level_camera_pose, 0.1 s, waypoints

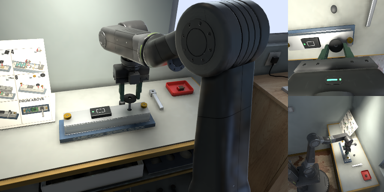R -17 455 638, 0 100 0, 95 0 32, 47. Base. Camera 587, 4 58 82, 100 -7 0
R496614410500600500595500532047 B500500500

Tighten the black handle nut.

R496617410500600500594500533037
